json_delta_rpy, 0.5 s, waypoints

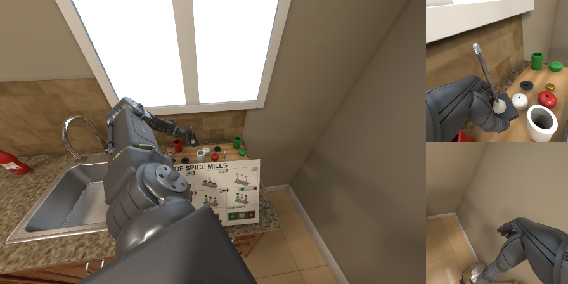R 429 -199 1472, 0 0 -100, 100 0 0, 81, tips 13 -10 103, 18 89 104, 3 90 105, -11 90 102, -24 88 86. L 336 690 1039, 27 -32 -91, -78 -63 0, 31, tips 10 -10 105, 11 -68 105, 5 -38 52, -9 -36 47, -18 -35 43. Base. Head 58 42. Camera 96 73 1618, 39 63 -67, 85 -53 0

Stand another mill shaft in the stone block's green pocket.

{"right": {"position": {"x": 0.1, "y": 0.0, "z": -0.1}, "rotation": {"roll": 0.1, "pitch": 0.0, "yaw": 0.0}}, "left": {"position": {"x": -53.4, "y": -70.6, "z": -15.1}, "rotation": {"roll": -0.2, "pitch": -0.2, "yaw": -36.1}, "grip": 0.19, "thumb": {"thumb_x": 1.7, "thumb_y": -25.0, "thumb_z": -4.9}, "index": {"index_x": 3.4, "index_y": 25.5, "index_z": -5.7}, "middle": {"middle_x": 0.0, "middle_y": 0.0, "middle_z": -0.1}, "ring": {"ring_x": -0.2, "ring_y": 0.7, "ring_z": 0.3}, "little": {"little_x": 0.3, "little_y": 0.0, "little_z": 0.1}}}
